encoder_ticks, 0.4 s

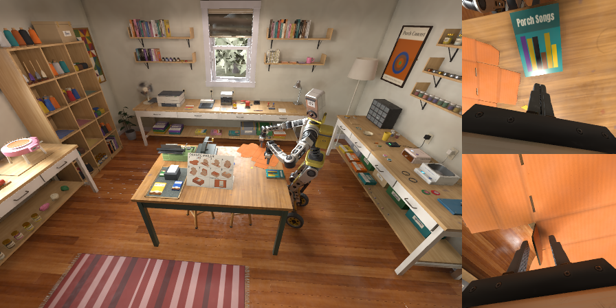R joints 59 15 -66 58 57 -85 37, 542 -125 39, 0 -1 -100, 0 100 -1, 40. L joints 39 71 -51 123 72 -90 47, 342 302 132, 0 0 -100, 0 100 0, 0. Torso joints 432. Base. Camera -3 1769 1234, 37 -74 -56, -89 -45 0
2719,2224,1292,2703,2699,1076,2471,40,2496,2854,1468,3447,2869,1023,2580,0,432,0,0,2048

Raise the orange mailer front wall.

2729,2233,1299,2731,2704,1052,2485,40,2496,2854,1468,3447,2869,1023,2580,5,432,0,0,2048
